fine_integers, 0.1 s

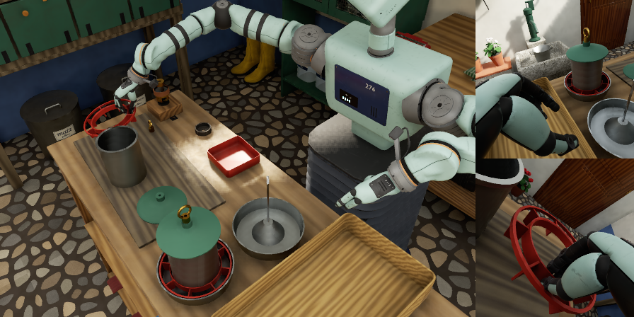R 581 -549 134, 2 -1 -100, 92 -39 2, 0, tips 13 34 104, 18 45 106, 3 46 105. L 441 239 258, -1 -57 -82, -100 1 0, 23, tips 12 -14 105, 13 -64 105, 5 -36 62. Base. Camera 976 597 936, -43 -60 -67, -78 62 -5
58149,-54941,13400,26050,17180,139,0,1293,3402,10402,1754,4538,10551,303,4630,10546,44111,23869,25775,18643,-18773,5875,2345,1247,-1429,10454,1257,-6423,10536,536,-3645,6244,0,0,0

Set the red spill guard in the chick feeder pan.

58092,-54595,18682,25392,18039,242,0,1474,4673,9945,1694,3690,10221,340,4152,10320,44101,23868,25747,18644,-18772,5873,2320,1228,-1434,10484,1257,-6444,10539,536,-3646,6256,18,10,1
